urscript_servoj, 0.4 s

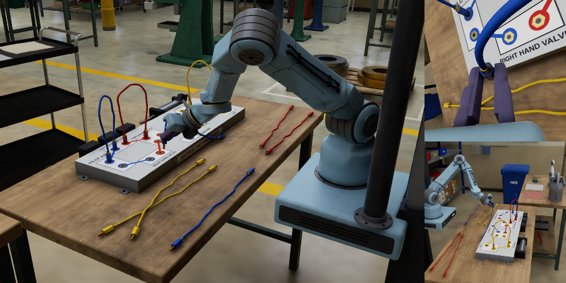R joints -64 50 -59 132 -21 -53 -71, 553 163 136, 73 20 -65, -13 -90 -42, 14. Torso joints 570. Base. Camera -180 1164 685, 46 -79 -42, -86 -50 1
servoj([-1.1208, 0.8790, -1.0378, 2.3046, -0.3715, -0.9295, -1.2418])
rq_move(205)
set_torso([0.570])
set_base([0.000, 0.000, 0.0000])

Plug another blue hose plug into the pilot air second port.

servoj([-1.2392, 1.0998, -1.1287, 2.0745, -0.3013, -0.7441, -1.3589])
rq_move(254)
set_base([0.000, 0.000, 0.0001])
